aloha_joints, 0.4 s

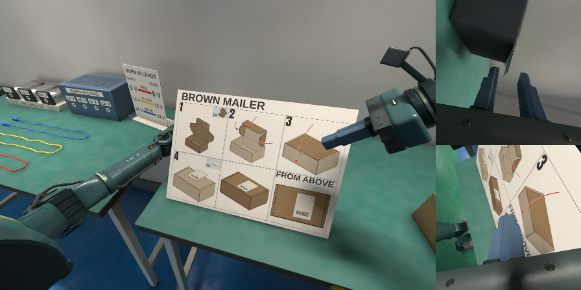R joints 67 36 -40 104 -83 87 -23, 463 -70 236, 8 70 -71, 100 -10 1, 0. L joints 38 39 -38 72 -45 25 8, 669 220 78, 76 -64 -5, 7 1 100, 26. Torso joints 260. Base. Head 20 37. Camera 111 30 452, 75 27 -60, 34 -94 0
[0.671, 0.689, -0.658, 1.265, -0.789, 0.441, 0.146, 0.23, 1.178, 0.626, -0.697, 1.808, -1.442, 1.523, -0.399, 0.00, 0.260, 0.000, 0.000, 0.000, 0.349, 0.646]

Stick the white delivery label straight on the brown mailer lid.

[0.703, 0.650, -0.673, 1.214, -0.798, 0.445, 0.138, 0.00, 1.178, 0.625, -0.698, 1.806, -1.442, 1.522, -0.400, 0.00, 0.260, 0.000, 0.000, 0.000, 0.348, 0.646]
